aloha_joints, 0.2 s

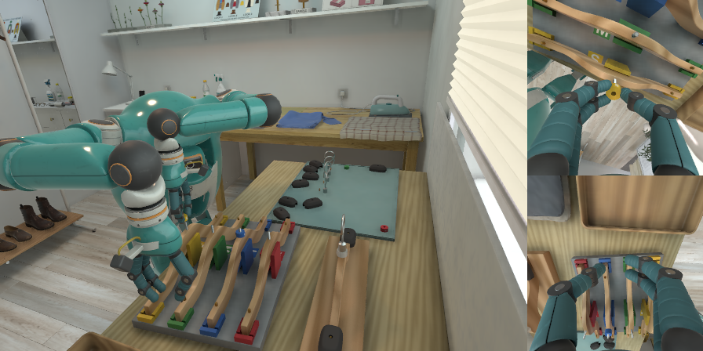R joints 105 75 -74 79 -80 93 0, 569 -345 174, 0 1 -100, -88 -47 0, 27, tips 0 -22 146, 12 21 147, -12 22 147. L joints 121 10 -69 84 -83 95 57, 346 -177 165, -1 1 -100, 73 -68 -1, 10, tips 0 15 145, 12 -13 146, -12 -13 146. Torso joints 424. Base. Camera 1004 -512 563, -66 63 -40, 71 70 -7
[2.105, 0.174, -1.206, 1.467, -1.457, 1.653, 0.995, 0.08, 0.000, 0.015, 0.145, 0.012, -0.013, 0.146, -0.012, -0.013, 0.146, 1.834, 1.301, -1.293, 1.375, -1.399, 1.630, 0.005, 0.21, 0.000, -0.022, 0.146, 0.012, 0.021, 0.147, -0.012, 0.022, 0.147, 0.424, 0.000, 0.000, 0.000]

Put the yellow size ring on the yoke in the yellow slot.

[2.095, 0.180, -1.211, 1.463, -1.456, 1.651, 1.000, 0.00, 0.000, 0.003, 0.140, 0.012, -0.003, 0.142, -0.012, -0.005, 0.143, 1.834, 1.300, -1.293, 1.375, -1.399, 1.630, 0.005, 0.21, 0.000, -0.022, 0.146, 0.012, 0.021, 0.147, -0.012, 0.022, 0.147, 0.424, 0.000, 0.000, 0.000]
